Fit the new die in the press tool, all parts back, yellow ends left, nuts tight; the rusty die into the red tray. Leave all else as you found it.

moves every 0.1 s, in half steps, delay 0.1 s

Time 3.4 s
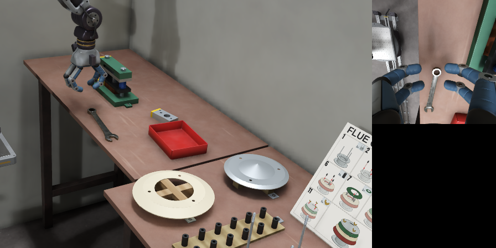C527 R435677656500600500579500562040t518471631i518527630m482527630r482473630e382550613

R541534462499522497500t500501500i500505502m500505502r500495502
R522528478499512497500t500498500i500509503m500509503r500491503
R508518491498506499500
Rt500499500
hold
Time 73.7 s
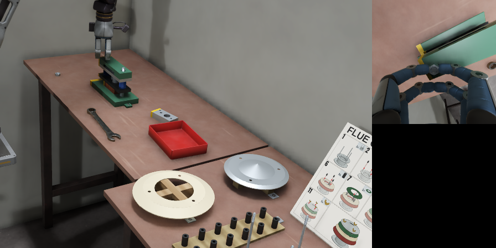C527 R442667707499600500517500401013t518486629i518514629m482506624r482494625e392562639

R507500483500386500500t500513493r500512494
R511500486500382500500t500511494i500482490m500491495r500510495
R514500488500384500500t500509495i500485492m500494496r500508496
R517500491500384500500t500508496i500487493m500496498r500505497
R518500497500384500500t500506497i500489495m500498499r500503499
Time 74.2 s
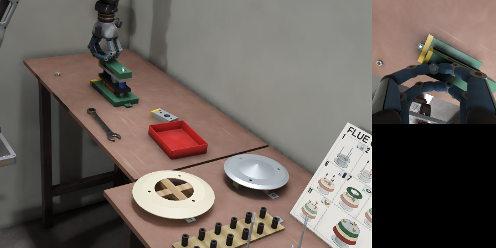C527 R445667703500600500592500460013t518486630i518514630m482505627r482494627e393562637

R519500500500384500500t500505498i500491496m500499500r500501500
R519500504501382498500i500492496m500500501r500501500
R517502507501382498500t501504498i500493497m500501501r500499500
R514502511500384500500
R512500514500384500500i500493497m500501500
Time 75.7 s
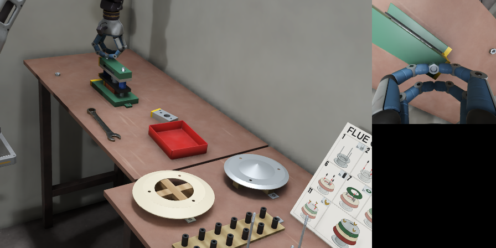C527 R448666712500600500403500525013t519485630i518515631m482506627r482493627e396566643

R484502495501384498500i500491496m500499500r500501500
R486500492500390500500t500503499i500493497
R491500495499428502500t500501500i500497499m500499500
R497502498500472500500t500499500i500499500m500500499r500500499
R502502501502506501500i500501500m500501500r500499500
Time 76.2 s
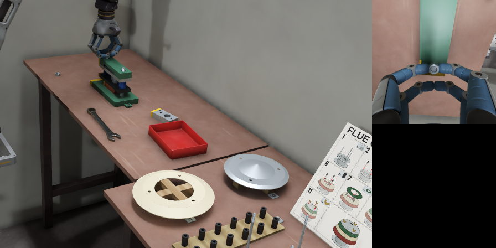C527 R444666711500600500424500434014t519485630i518515631m482507628r482493628e394564642

R505500503502532501500t500499500
R510502506500568500500t500499500i500501500m500502500r500498500
R514500508498598499500t500497500i500502500m500503500r500497500
R516500505499610502500t500493500i500506499m500510501r500490501
R518500501500612500500i500508499m500512502r500489502
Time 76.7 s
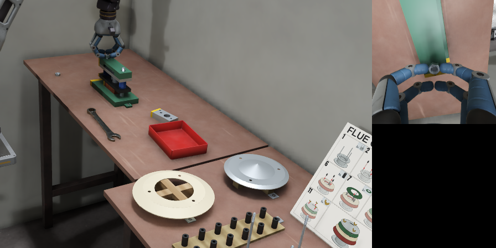C527 R446667712500600500404500474019t519483630i518518632m482509628r482491628e395565643

R518502497500614500500i500505499m500510502r500490502
R516502493500614500500t499500500i500501500m500506502
R514500488500612500500t500501500i500498500m500503501r500497501
R513500487500612500500
R509500485500614500500m500501500
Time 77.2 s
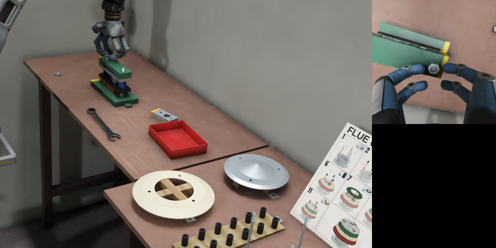C527 R450667711500600501430500572030t518478630i518523631m482521630r482479630e397566643

R506500482499614502500
R501500482499612502500
R497500482498612499500
R493500484498612499500
R490500485500612500500
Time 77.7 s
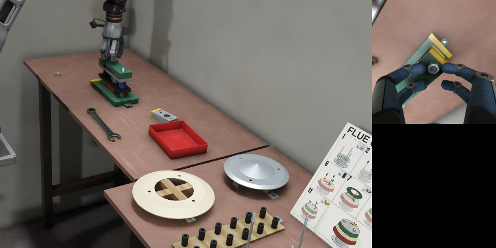C527 R451667706500600500529500596028t519478630i518522631m482522630r482479630e397564640

R487500487500614500500
R484500488500614500500
R482500494500612500500
R483498497500612500500
R483500501500614500500
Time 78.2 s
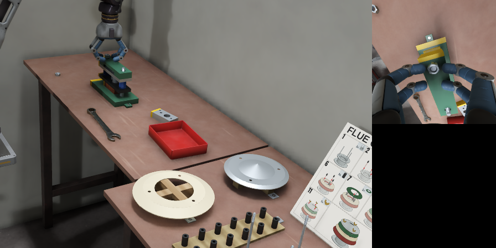C527 R448667703500600500598500520028t519478630i518522631m482522630r482479630e394562638

R483500506499614502500t500502500i500498500m500499500r500501500
R483500509499612502500t500505500i500495500m500495500r500505500
R487502511498612499500i500495500
R489500514498614499500t500504500i500495500m500495500r500505500
R494500515500606500500t500498500i500495500m500495500r500505500
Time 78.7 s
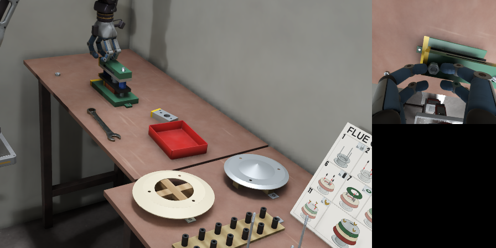C527 R443667704500600500565500424021t519482630i518518631m482518630r482482630e392562638

R497500510500566500500i500500499m500495500r500505500
R500500504m500495500r500505500
Rt500501500i500498499m500499500r500501500
R500500500500500500500t500507498i500490496m500493496r500507496
Rt500512494i500482491m500486491r500513491
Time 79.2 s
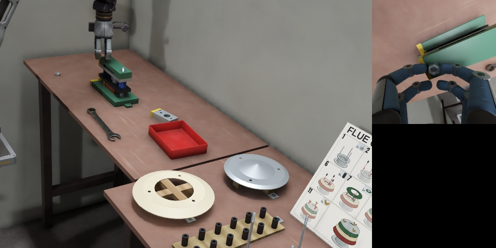C527 R442667707500600500520500402021t519480630i518517630m482512630r482488630e392562639

Rt500513493i500479488m500482488r500517488
R502498501500496500500m500488492r500512492
R501494498500486500500t500512494i500479488m500487493r500513493
R502492497500466500500
R505494491502428501500
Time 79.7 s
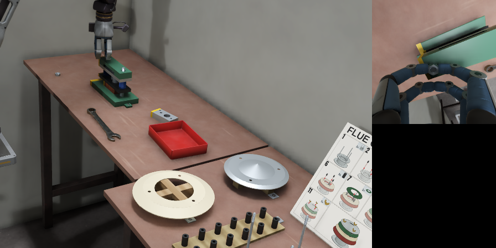C527 R442667706499600499524500403012t519485629i518513630m482506626r482494626e392562639

R507494488503398499500t499513493
R512494488501388498500
R513496489500386500500
R516496493500386500500
R516496496501386498500t500511493i500481488m500489493r500511494
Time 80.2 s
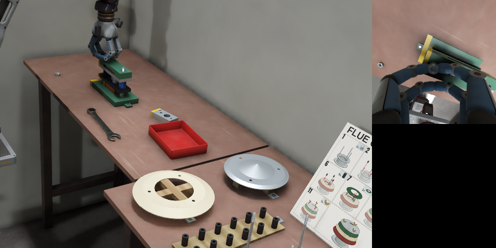C527 R444666704500600499585500447012t518485631i518514631m482506627r482494627e393562638

R519496500503386499500m500490494r500510494
R517496503502386501500t500510493i500482489
R517496507500386500500m500491494
R514496511500386500500
R513496513502386501500
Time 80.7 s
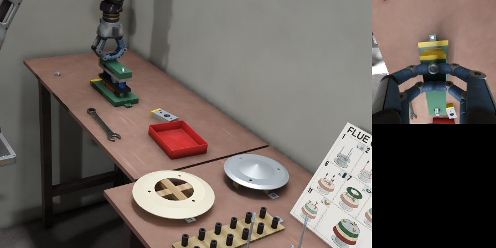C527 R449666704500600499581500559012t518485631i518513631m482506628r482495627e395563639

R510496515502386501500
R506496517502386501500
R501496517502386501500
R499496518502386501500
R495496516502386501500
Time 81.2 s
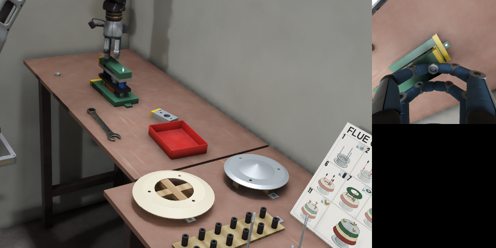C527 R451666708500600500487500599013t518485631i518513631m482506628r482495627e397565641

R492496514500386500500
R490496513501386498500
R487496511502386501500
R484496507502386501500
R485496502500386500500
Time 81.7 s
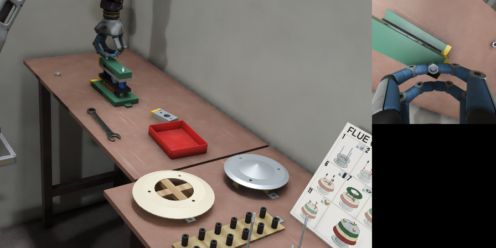C527 R448666712500600501407500536013t518485630i518514631m482506628r482495627e396566643

R484496500500384500500
R484496495500384500500
R488496493500400500500i499481488m500490494
R496496495500444500500
R500496500500482500500
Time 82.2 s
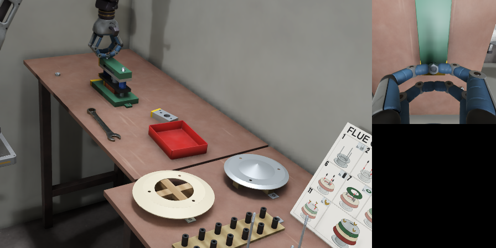C527 R444666711500600501422500438012t518485630i518514631m482506628r482495627e394564641

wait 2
R502498501t500507496i499487493m500493496r500507496
R502498501500502500500t500502499i500496499m500498499r500502499
R502500501t500499500i500500501m500501500r500499500
R502502501498504499500i500500499
Rt500499500i500500499m500501500r500499500
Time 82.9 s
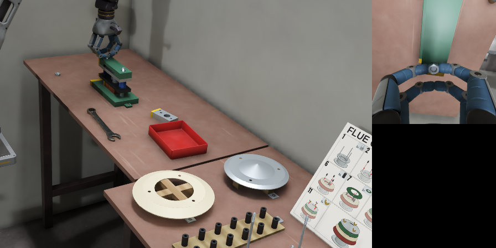C527 R444666711499600501427500432015t518484631i518515632m482506628r482494628e394564641

R500504500500504500500t500499500i500500499
R500502500500514500500t500496500i500503500m500503500r500497500
R503502502500532500500t500493500i500506499m500510501r500490501
R508500507500566500500t500493500i500508499m500513502r500487502
R514500508500598500500t501497500i500504499m500511502r500489502
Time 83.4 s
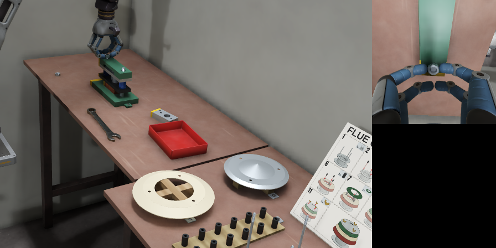C527 R444666711500600500418500442022t518480631i518518631m482510628r482490628e394564642

R518500506500612500500t501500500
R519502500500614500500t500502500m500503501r500497501
R516500496500616500500
R517500491500616500500t500501500r500499501
R514500488500616500500
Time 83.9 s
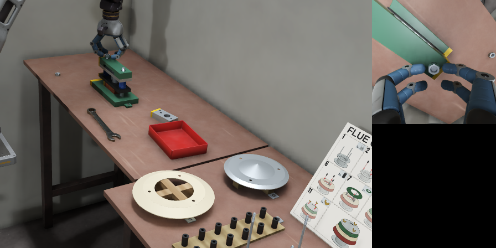C527 R448666712500600501408500539029t518478631i518523630m482521631r482479630e396566643

R513500487500616500500
R507500483500614500500
R504500481499614502500t500502500i500498500m500498500r500502500
R501500482500616500500t500505500i500495500m500495500r500505500
R497500482500616500500r500505500
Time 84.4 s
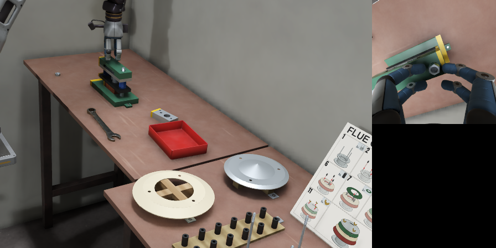C527 R451666708500600500492500600028t519479631i518522630m482521631r482479631e397565641

R491500483500616500500t500504500i500495500m500495500r500505500
R488500488500608500500t500503500i500495500m500495500r500505500
R492500493500566500500i500495500m500495500r500505500
R497500498500524500500t500503500i500499500m500495500r500505500
R500500500t500501498i500496498m500497498r500503498
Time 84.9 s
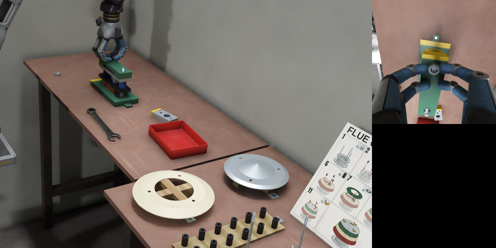C527 R449667704501600500576499565016t519484631i518516631m482514631r482486631e395563638

Rt500506496i500488494m500491494r500510494
R500500500500496500500t500510492i500481488m500485489r500515489
R502496501500488500500t500512493i500481488m500485490r500515490
R503492502499476502500t500514493i500479488m500486493r500513493
R504492505500456500500r500513493
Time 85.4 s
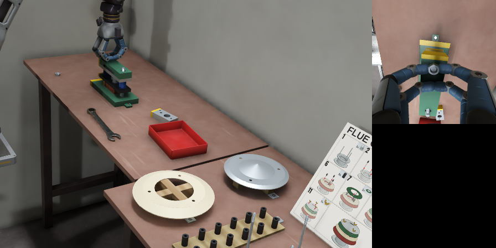C527 R450667704501600500576499565013t519486629i518514630m482506626r482494626e395563638

R505494508500442500500i500479487
R505494508500436500500t500513491
R504496509502440501500t500512492i500480488m500489493r500512493
R501496505502464501500t499511493i500482489m500491494r500510494
R499494502500488500500t499510494i500483490m500492495r500509495
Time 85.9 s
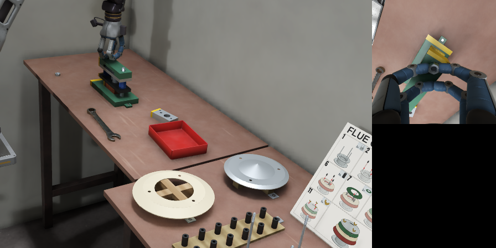C527 R451666706501600500533500594012t519486631i518514631m482505627r482494628e396564640

R500496500500498500500t500509494i500484490m500493496r500508495
R500496500i500485491r500507496
R500496500502496501500t500508494m500494496
R501496505500468500500i500486492m500494497
R501496510500438500500
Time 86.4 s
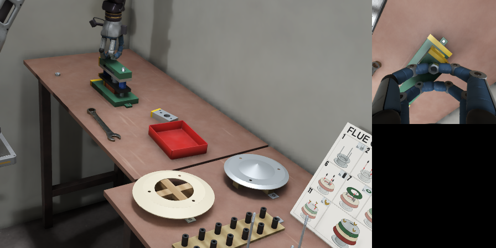C527 R451666706501600500526500596013t519486631i518514631m482505627r482494628e396564640

R500496512502424501500
R500496512502420501500
R496496511500420500500t500510494i500485491m500493496
R494496510500426500500
R497496505499454502500
